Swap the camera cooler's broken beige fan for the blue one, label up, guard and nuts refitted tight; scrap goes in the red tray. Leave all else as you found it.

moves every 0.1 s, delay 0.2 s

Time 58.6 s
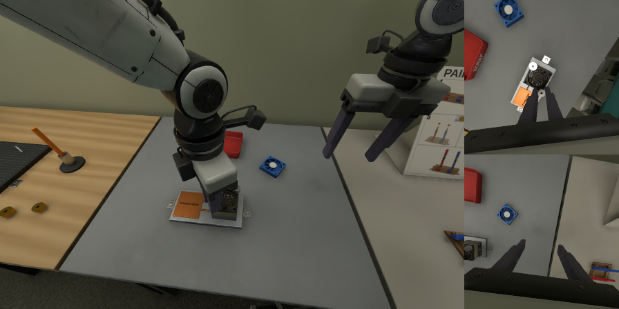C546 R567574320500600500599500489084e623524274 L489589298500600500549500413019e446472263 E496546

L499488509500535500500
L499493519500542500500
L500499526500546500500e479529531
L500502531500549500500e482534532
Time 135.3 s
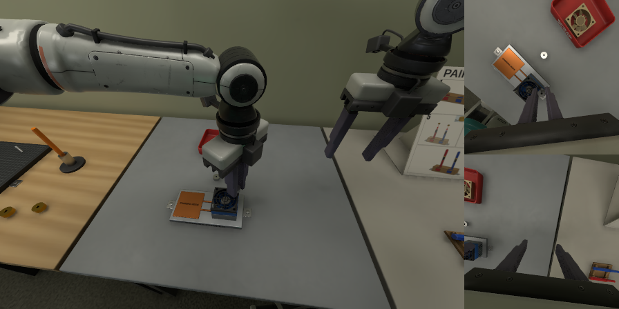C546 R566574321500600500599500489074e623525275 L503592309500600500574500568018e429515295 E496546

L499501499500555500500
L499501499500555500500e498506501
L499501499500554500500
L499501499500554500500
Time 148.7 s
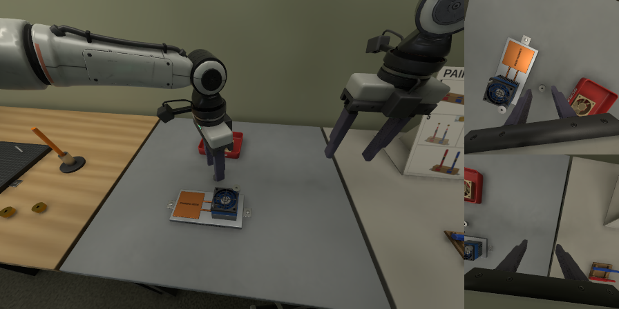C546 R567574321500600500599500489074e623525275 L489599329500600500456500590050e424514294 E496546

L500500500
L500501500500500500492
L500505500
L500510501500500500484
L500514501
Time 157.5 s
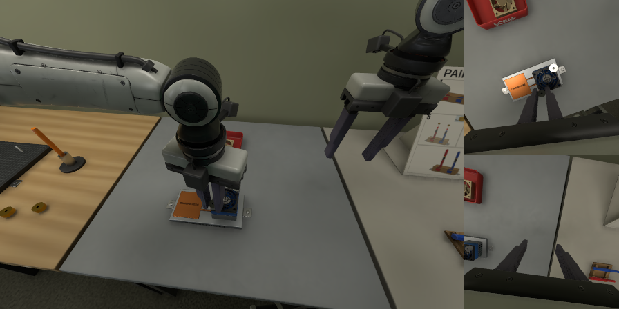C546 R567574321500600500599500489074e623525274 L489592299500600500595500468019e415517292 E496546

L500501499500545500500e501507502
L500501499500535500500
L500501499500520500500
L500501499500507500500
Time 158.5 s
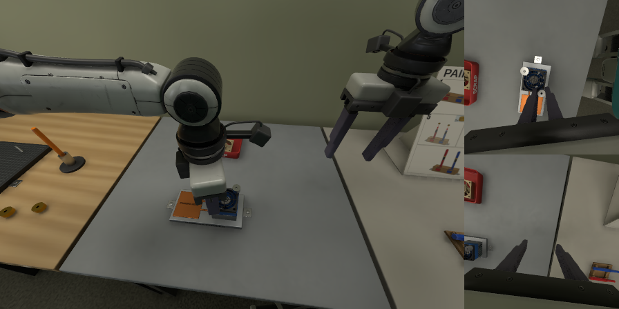C546 R566574321500600500599500489074e623525275 L489592299500600500519500402019e415521293 E496546

hold
hold
L500500501500492500500
L500500501500479500500e501495499
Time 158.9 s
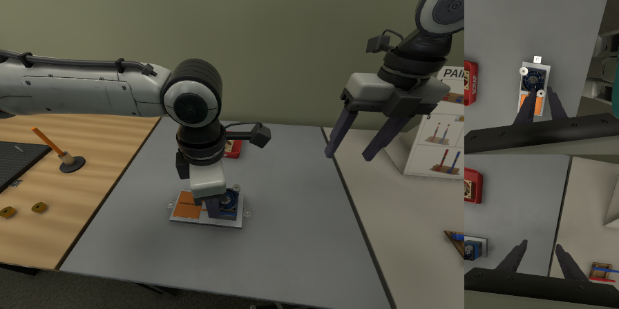C546 R567574321500600500599500489074e623525275 L489592298500600500519500402029e415521293 E496546

L500500500500465500500
L500500500500454500500
L500499500500448500500e502491498
L500499500500446500500
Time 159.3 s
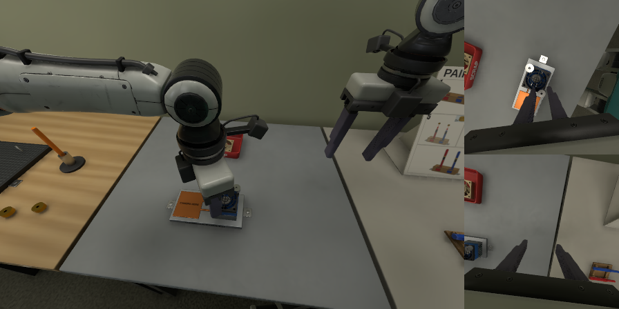C546 R567574321500600500599500489074e623525275 L489593299500600500539500408029e415520292 E496546

L500500500500445500500e502488497
L500500500500445500500
L500500500500446500500
L500500500500446500500e503489497
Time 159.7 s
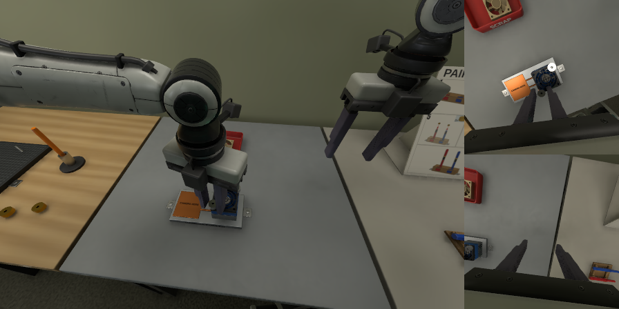C546 R567574321500600500599500489074e623525275 L489592299500600500596500472029e415516291 E496546

L500500500500445500500
L501499500500445500500
L500500499500446500500e504488496
L500500500500446500500
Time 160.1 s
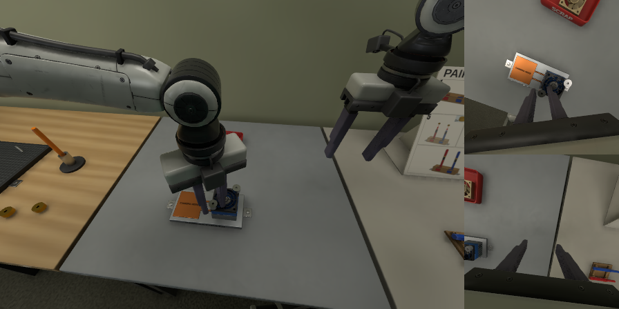C546 R566574321500600500599500489074e623525275 L490592299500600500586500551029e416511290 E496546

L499500500500445500500e504486495
L500500500500445500500
L500500500499446500500e505487495
L500500500499446500500
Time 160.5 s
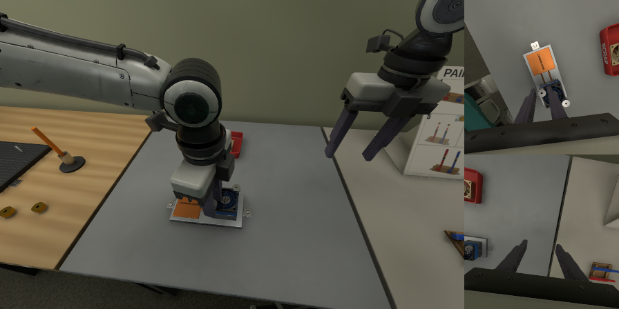C546 R567574321500600500599500489074e623525275 L490592298500600500531500595029e417506288 E496546

L500499500500445500500
L500499500500445500500e507484493
L500500500500446500500
L500500500500446500500e508484492
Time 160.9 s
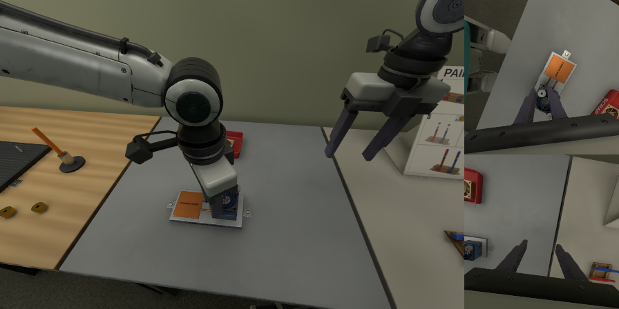C546 R567574321500600500599500489074e623525275 L489592299500600500452500588029e419500286 E496546

L500500500500446500500
L500499500500445500500e510483491
L500500500500445500500
L500500500500446500500e512483489
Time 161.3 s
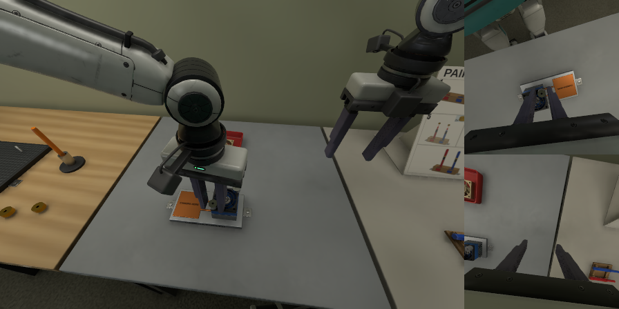C546 R567574321500600500599500489074e623525275 L489592299500600500401500514029e423493283 E496546

L500500500500446499500
L500499500500446499500e514483487
L500500500500446500500
L500500500500445500500
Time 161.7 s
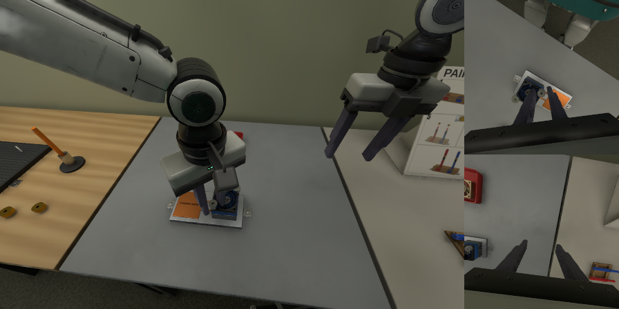C546 R567574321500600500599500489074e623525275 L489592299500600500416500446029e428486278 E496546

L500500500500445500500e519484484
L500499500500446500500
L500499500500451500500e522486483
L500500499500460500500e531484478
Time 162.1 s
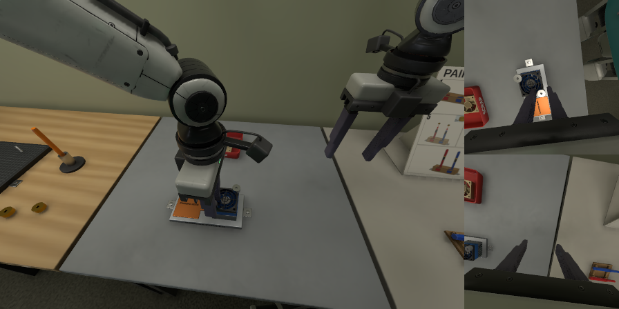C546 R567574321500600500599500489074e623525275 L489592298500600500483500401029e436479272 E496546

L500500500500473500500e531487478
L500500501500488500500
hold
hold
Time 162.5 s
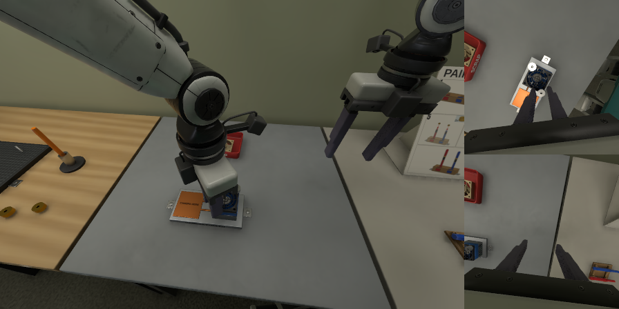C546 R566574321500600500599500489074e623525275 L489592298500600500551500414029e448473263 E496546

L500500499500501500471
hold
hold
hold
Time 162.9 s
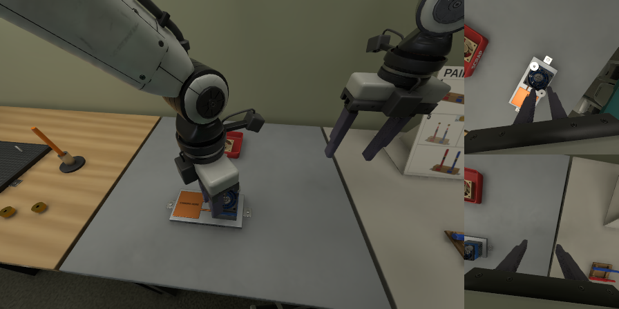C546 R566574321500600500599500489074e623525275 L489592299500600500553500415029e449472263 E496546

hold
hold
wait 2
L501499500500513500500e489503507
L501500500500529500500e476509517
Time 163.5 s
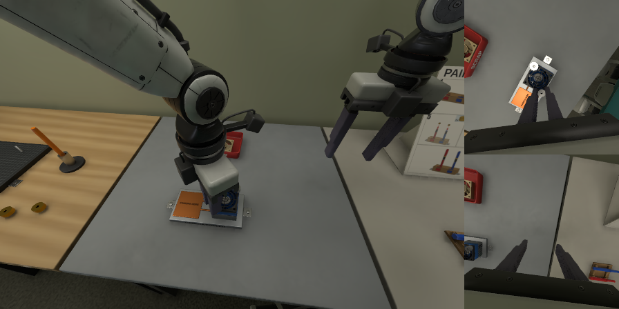C546 R567574321500600500599500489074e623525275 L489592298500600500553500415018e449472263 E496546

L501500500500542500500
L501500500500550500500
L501500499500554499500
L501500499499555499500
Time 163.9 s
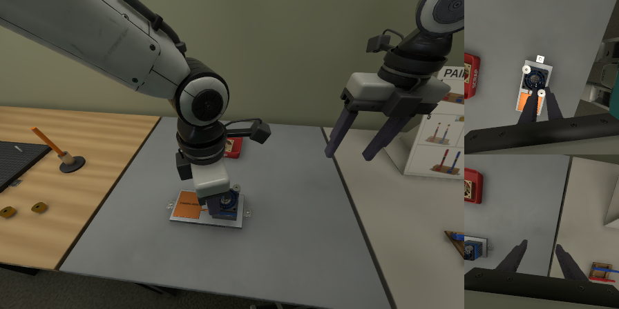C546 R567574321500600500599500489074e623525274 L489592299499600500518500402018e442476268 E496546

L501500499499555500500
L501500499499555500500e482518515
L501500499499555500500
L500500499499555500500e485518512
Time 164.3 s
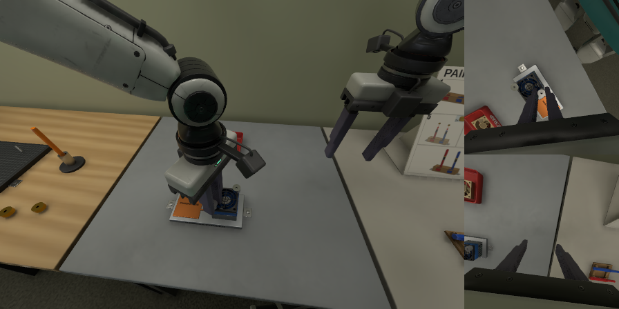C546 R567574321500600500599500489074e623525274 L489592299500600501441500419018e431483276 E496546

L500500499499555500500
L500500499499555500500e487518511
L500500499499555500500
L500500499500555500500e491516509
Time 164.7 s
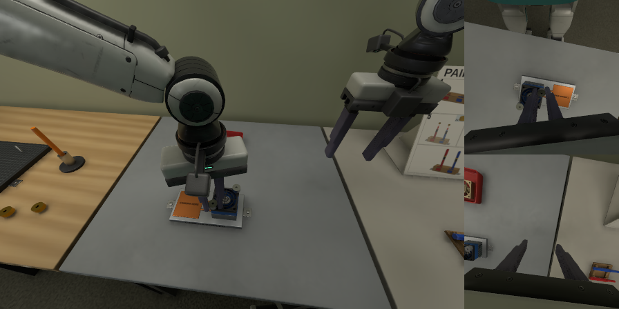C546 R567574321500600500599500489074e623525274 L489592299500600501402500478018e425490281 E496546

L500500499500554500500
L500500499500554500500e493515507
L500500499500555500500
L499500499500555501500e495514506
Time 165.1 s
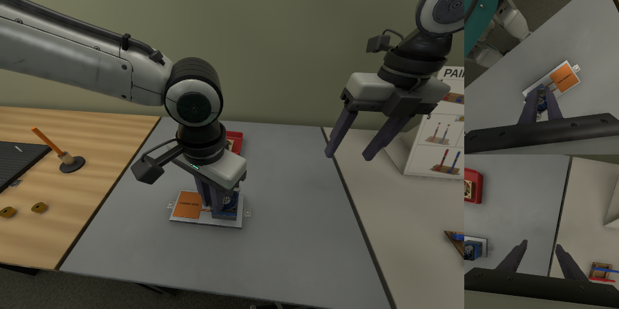C546 R566574321500600500599500489074e623525274 L490592299500600500424500565018e420498285 E496546

L499500499500554501500
L499500499500554500500e496512505
L499500499500555500500
L499500499500555500500
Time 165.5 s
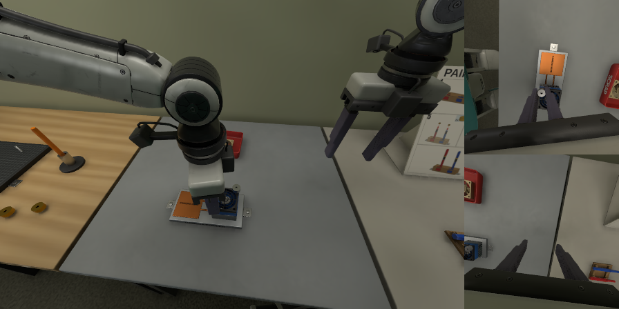C546 R567574321500600500599500489074e623525274 L490592299500600500495500600018e418504288 E496546

L499500500500554500500e498511503
L499500500500554500500
L499500500500555500500e498510503
L500500500501555500500
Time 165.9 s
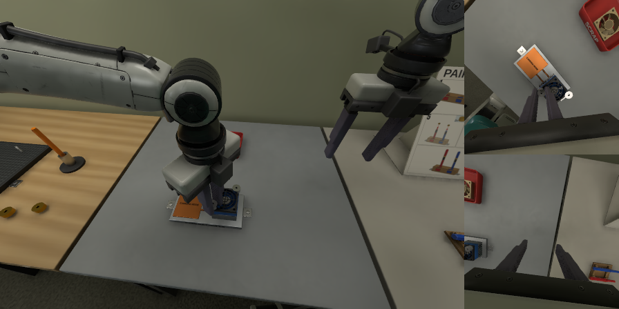C546 R567574321500600500599500489074e623525274 L490592298500600500570500572018e416510290 E496546

L500500500501555500500
L500500500500554500500e498508502
L500500500500554500500
L500500500500555500500
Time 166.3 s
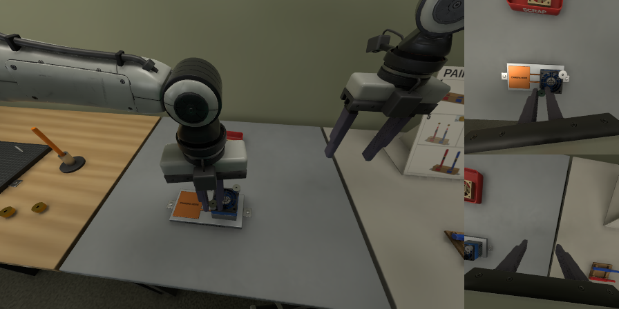C546 R566574321500600500599500489074e623525275 L489592299500600500600500497018e415515291 E496546

L500500500500555500500e499508502
L500500500500553500500
L500500500500545500500
L500500500500535500510
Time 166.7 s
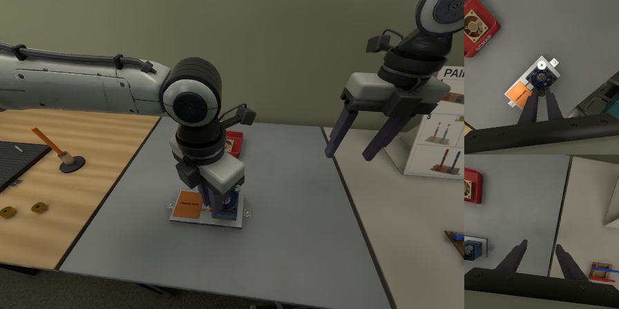C546 R567574321500600500599500489074e623525274 L489592299500600500566500425018e415518292 E496546

L501500499500520500500
hold
L501500499500501500500
hold
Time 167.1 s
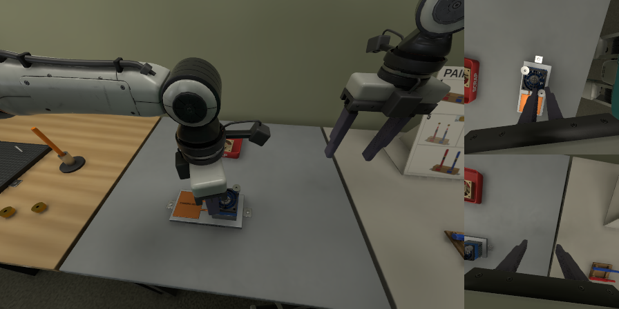C546 R567574321500600500599500489074e623525274 L489592299500600500520500402018e414521293 E496546

hold
hold
hold
L500500500500486500500e500495499
L500500500500471500500
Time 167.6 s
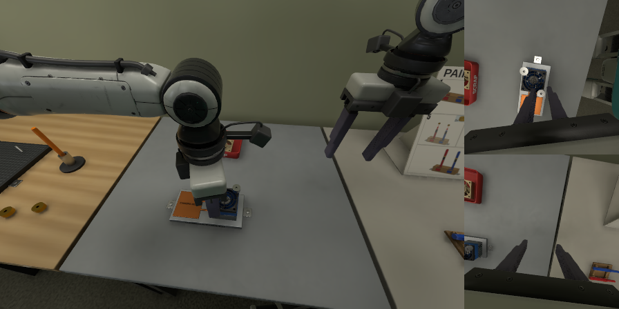C546 R567574321500600500599500489074e623525275 L490592298500600500519500402028e415521293 E496546

L500500500500459500500e501492498
L499500500500450500500
L500499500500446500500e501491498
L500500500500446500500
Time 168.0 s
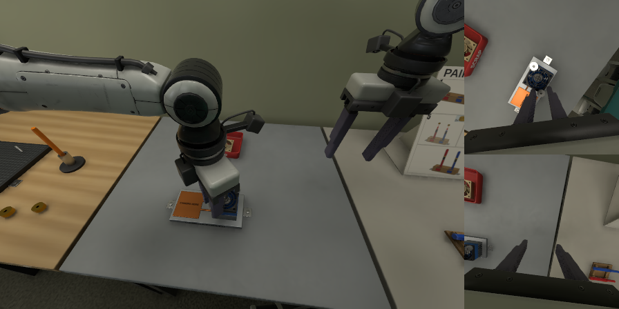C546 R567574321500600500599500489074e623525275 L489592298500600500562500422028e415519292 E496546

L500500501500446500500e502488497
L500500500500445500500
L500499500500445500500
L500500500500446500500e502490497
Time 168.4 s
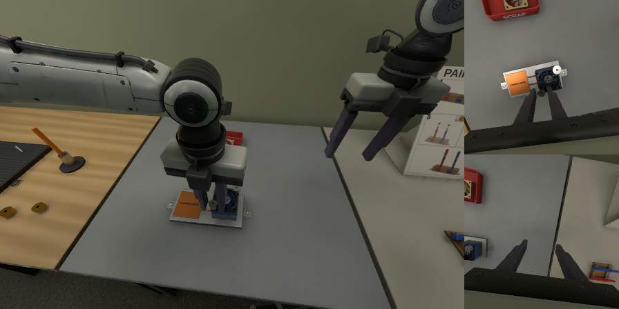C546 R567574321500600500599500489074e623525275 L489592299500600500600500492028e415515291 E496546

L500500500500446500500
L500500500500445500500e503487496
L500500500500445500500
L500500500500446500500
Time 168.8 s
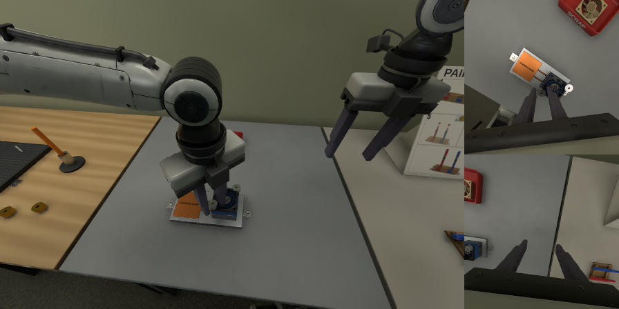C546 R567574321500600500599500489074e623525275 L490592299500600500581500559028e416510290 E496546

L500500500500446500500e504488496
L500500500500445500500
L500500500500445500500e505486494
L500500500500446500500
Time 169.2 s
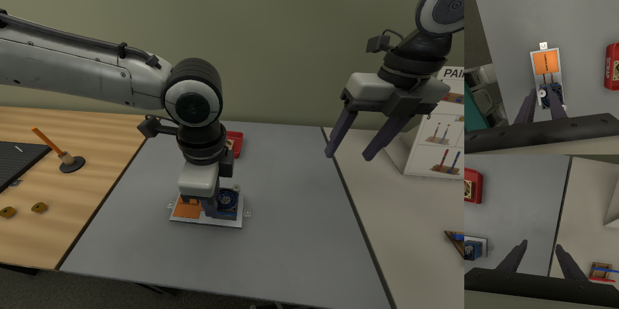C546 R566574321500600500599500489074e623525275 L489592299500600500501500600028e418505288 E496546

L500499500500446500500e506484493
L500500500500445499500
L500500500500445500500e507485493
L500500499499446500500
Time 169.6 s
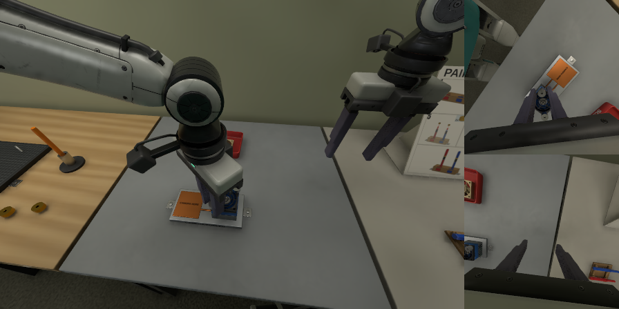C546 R567574321500600500599500489074e623525275 L489592298500600500435500576028e420499286 E496546

L500500500500446500500e509483491
L500500500500445500500
L500500500500446500500e512483489
L500500501500446499500
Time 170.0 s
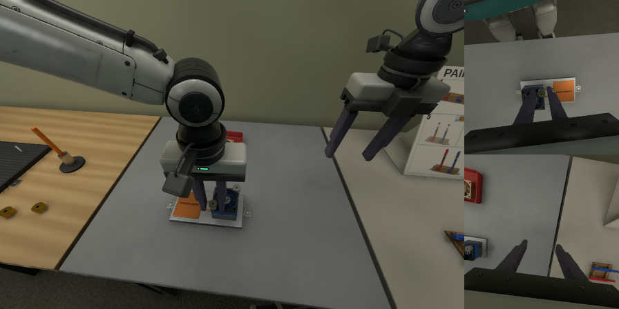C546 R567574321500600500599500489074e623525275 L489592298500600500400500494028e424492282 E496546

L500499500500446500500
L500499499500445500500e517482487
L501500500500445500500
L500500500500446500500e519483485
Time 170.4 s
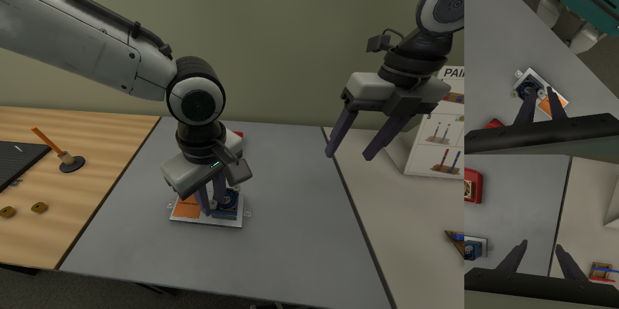C546 R567574321500600500599500489074e623525275 L489592298500600500436500423028e429485278 E496546

L500500500500446500500
L500500500500447500500
L500500500500455500500e526485480
L500500500500466500500e535483474
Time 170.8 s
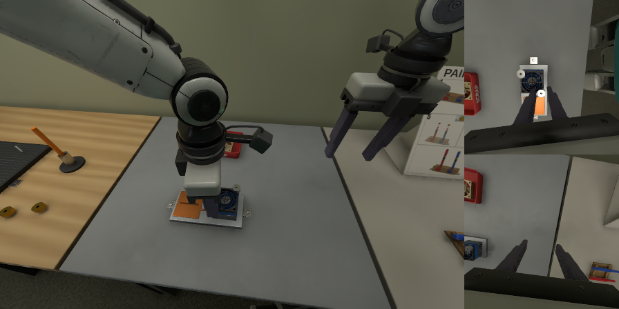C546 R567574321500600500599500489074e623525275 L489592298500600500513500401028e437478271 E496546

L500499500501481500500
hold
hold
L500500500500500500471
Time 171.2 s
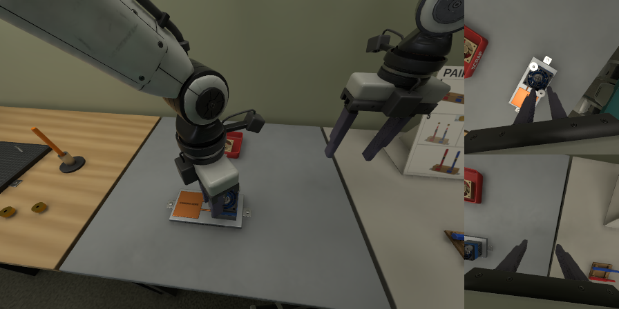C546 R566574321500600500599500489074e623525275 L489592299500600500553500415028e448472263 E496546

hold
hold
hold
hold
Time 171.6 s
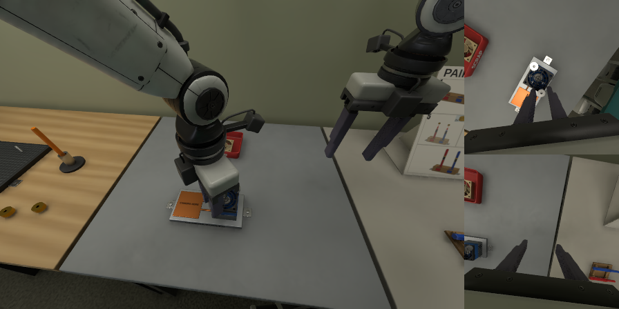C546 R566574321500600500599500489074e623525275 L489592298500600500554500416028e449472263 E496546

hold
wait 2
L500500500500514500500
L500501499499529500500e477510517
L500501499500542500500e469515523
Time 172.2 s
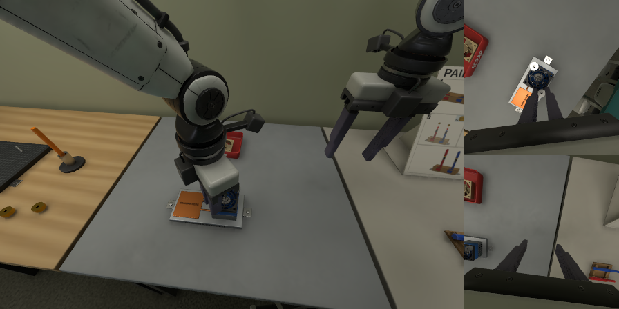C546 R567574321500600500599500489074e623525275 L489592299500600500553500416018e449472263 E496546

L500501499500550500500
L500501499499554500500
L500501499499554500500e479517517
L500501499499554500500
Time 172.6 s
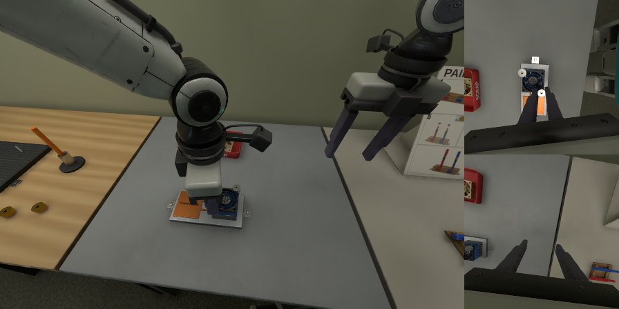C546 R567574321500600500599500489074e623525274 L489592298500600501508501400018e438477270 E496546

L500501499499555500500e483517515
L500501499499555500500
L500501499499554500500
L500501499500554500500e488518511
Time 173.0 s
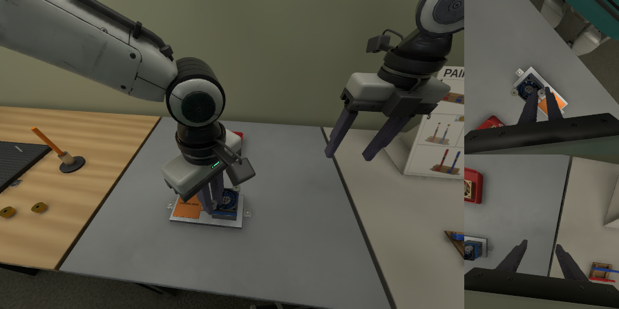C546 R567574321500600500599500489074e623525274 L489592299500600501426500433018e429485277 E496546

L500501499500555501500
L500501499500555501500e491516509
L500501499499554500500
L500501499499554500500e493516508
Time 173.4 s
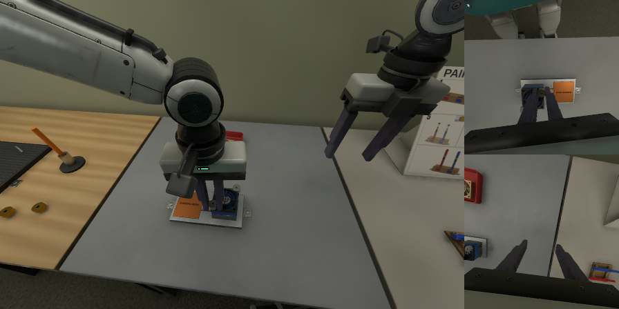C546 R567574321500600500599500489074e623525274 L489592299500600501400500499018e423492282 E496546

L500501499500554501500
L500501499500555501500
L500501499500555500500e494514506
L500501499500554500500
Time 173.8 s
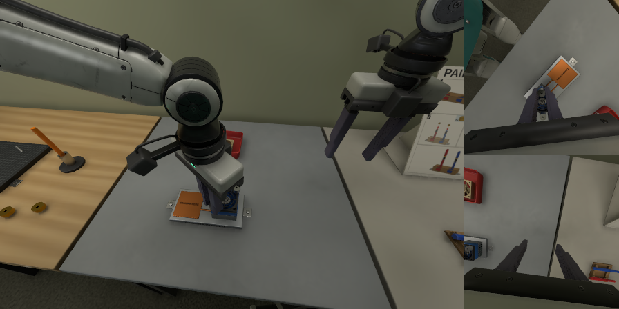C546 R567574321500600500599500489074e623525275 L490592299500600500438500579018e420499286 E496546

L500501499500554500500
L500501499500555500500e496513505
L500501499500555500500
L500501499500554500500e498511504
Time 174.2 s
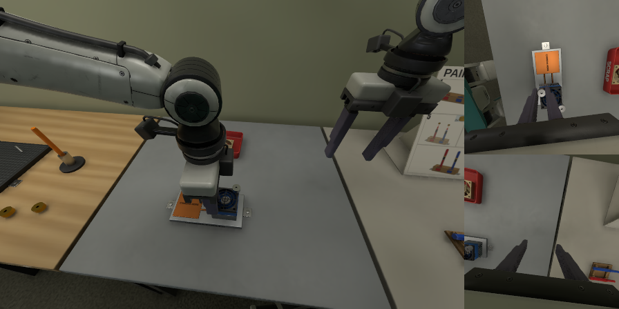C546 R567574321500600500599500489074e623525274 L490592299500600500516500599018e417506288 E496546

L500501499500554500500
L500501500500555500500e498510503
L500501500500555500500
L500501500500555500500
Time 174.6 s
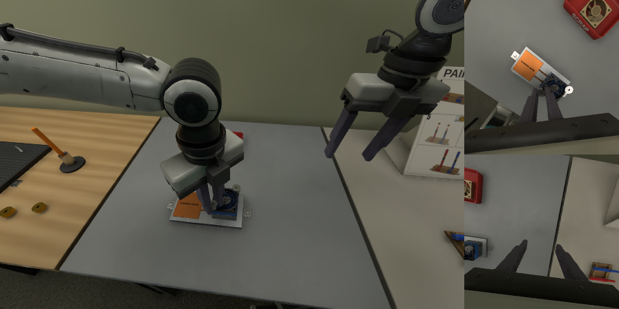C546 R566574321500600500599500489074e623525275 L490592299500600500583500556018e416511290 E496546

L500501500500555500500e499510503
L500501500500555500500
L500501500501556500500e499508502
L500501500500556500500
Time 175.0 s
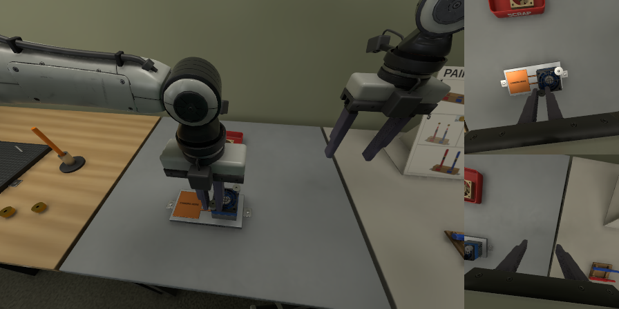C546 R567574321500600500599500489074e623525274 L489592299500600500598500478018e415515291 E496546

L500501500500554500500
L500501500500546500500e499506501
L500500499500537500500
L500499499500521500500
